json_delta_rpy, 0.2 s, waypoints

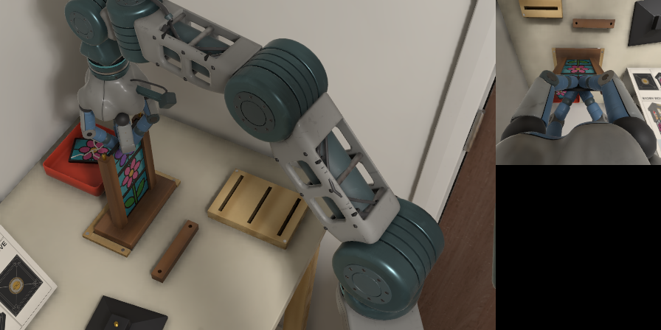R 653 -42 204, 0 1 -100, 46 89 1, 9, tips 0 -14 156, 14 0 156, 0 14 156, -14 0 156. Base. Camera -13 368 1064, 43 -46 -77, -72 -69 1

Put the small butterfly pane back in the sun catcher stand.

{"arm": {"position": {"x": 0.1, "y": 0.1, "z": -0.4}, "grip": 0.07, "thumb": {"thumb_x": 0.0, "thumb_y": -2.1, "thumb_z": 0.1}, "index": {"index_x": 2.1, "index_y": 0.0, "index_z": 0.1}, "middle": {"middle_x": 0.0, "middle_y": 2.2, "middle_z": 0.1}, "ring": {"ring_x": -2.2, "ring_y": 0.0, "ring_z": 0.0}}}
